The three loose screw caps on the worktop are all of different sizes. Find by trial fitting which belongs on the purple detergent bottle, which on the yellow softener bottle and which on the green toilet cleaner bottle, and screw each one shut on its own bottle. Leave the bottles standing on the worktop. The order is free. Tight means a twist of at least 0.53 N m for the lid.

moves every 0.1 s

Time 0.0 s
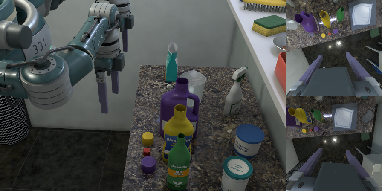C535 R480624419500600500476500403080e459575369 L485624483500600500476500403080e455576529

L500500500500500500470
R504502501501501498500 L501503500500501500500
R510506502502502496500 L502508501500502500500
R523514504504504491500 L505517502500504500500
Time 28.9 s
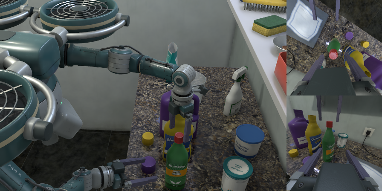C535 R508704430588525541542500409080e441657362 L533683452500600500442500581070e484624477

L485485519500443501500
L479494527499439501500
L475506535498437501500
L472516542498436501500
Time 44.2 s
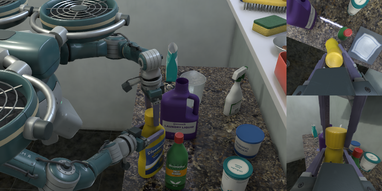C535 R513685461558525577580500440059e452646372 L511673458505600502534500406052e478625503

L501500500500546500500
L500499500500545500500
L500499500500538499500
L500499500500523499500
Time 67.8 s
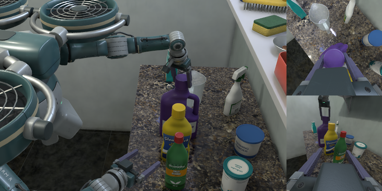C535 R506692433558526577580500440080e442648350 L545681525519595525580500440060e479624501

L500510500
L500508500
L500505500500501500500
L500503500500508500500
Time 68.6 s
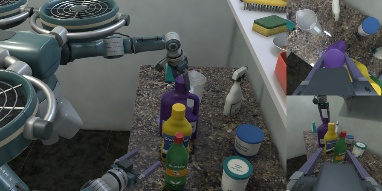C535 R506692433558526577580500440080e442648350 L545683525527595516552500414060e475628508

L500503498500542500500
L500503498501541500500
L500503498501540500500
L500503498500534500500
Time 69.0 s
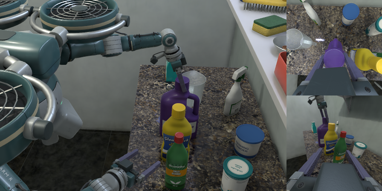C535 R506692433558526577580500440080e442648350 L546683524531595500501500400060e473628511

L499503498500526500500
L499503499501515500500
hold
hold
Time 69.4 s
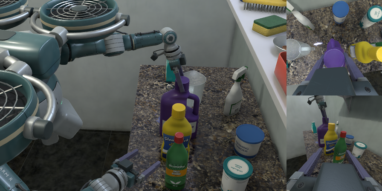C535 R506692433558526577580500440080e442648350 L546683524531595495483500401060e475626508

L500503500500501500500
hold
hold
hold
R499500499500500500490 L499501500
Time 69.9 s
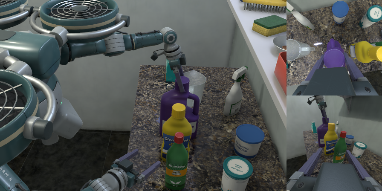C535 R506692433558526577580500440080e442648350 L546683524531595494483500402060e475625508

L499498500
R500499500 L499496500
R500498500 L500493500500501500500
R500497501500499500500 L501489500500503500500
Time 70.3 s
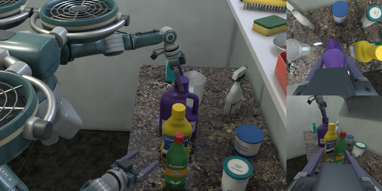C535 R506692433558526577580500440070e442648349 L545682524530595494482500402060e475625509

R500497500 L501487499500506500500
R500496501500498499500 L501485500500509500500
R500496500 L498485499500513500500e508481488
R500495500500498500500 L494484497500516500500e498493504
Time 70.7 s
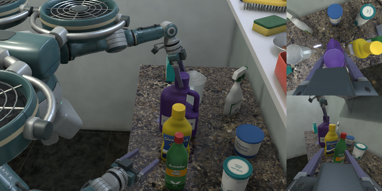C535 R506690433557525578581500442070e442646349 L545677524530595490468500405060e477620505

R500494501 L487485496500519500500e486507523
R500494501500498500500 L478486494500521500500e474517536
R500495501500498500500 L471487491500523500500e471514536
R500495500500498500500 L463488487500526500500e465509536
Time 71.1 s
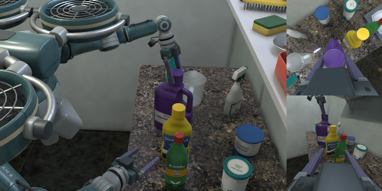C535 R506688433554526580583500444070e444643349 L536672521526595483443501418060e469624516

R500494501500498500500 L455489483499529500500e461502535
R499494501500498500500e508486501 L447490479499531500500e458495534
R499494501500498500500e511481503 L444492475499532501500e458487529
R498494502500498500500e509483502 L447494472500533501500
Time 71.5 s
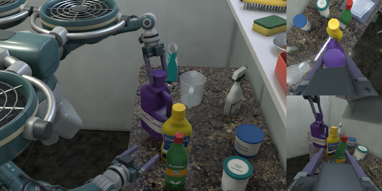C535 R505686433552526581584500446070e447638349 L516669513517595475415501448060e453622529

R496494504500498500500e505490501 L454496471499533501500
R492495508500498500500e500499499 L463498470499532501500
R490494511500498500500 L470498470499532501500
R487495515 L479499469499532500500
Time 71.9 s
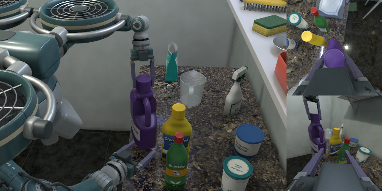C535 R502684436550526583585500448070e447637349 L502668502503595470401500488060e446618533

R486495519500498500500 L486499469499532500500
R484497523 L494499470499531500500
R484496526 L500498472499528500500
R485497528 L505498476500525500500
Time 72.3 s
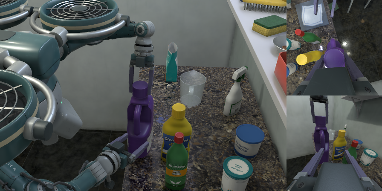C535 R496682445549526583586500449070e447639351 L500668490491595470404500528060e454624529

R488498528 L508498479500522500500
R492500529 L508499485500518500500
R494500529500499500500 L507499489499514499500e515502488
R497500530 L504500494500510499500e510496493
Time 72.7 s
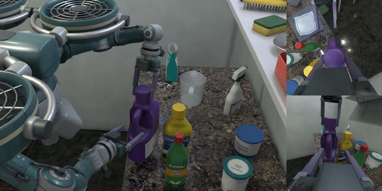C535 R493682457548526584587500450070e452638359 L502668484484595473413500550060e463628522

R500500530 L502499497500508499500e506496496
R503500529 L501499500500505500500
R506500529 L500499501
R508499527
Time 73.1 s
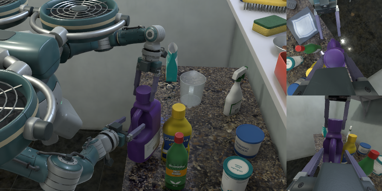C535 R495682468548526584587500450070e455639369 L503668484483595474417500555060e464627521

R508499524e504499525
R508500519
R508500515
R506500511
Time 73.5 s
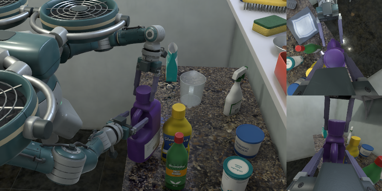C535 R498682475548526584587500450070e456639378 L503668484483595474416500555060e464627521

R504500507
R502500504
hold
hold
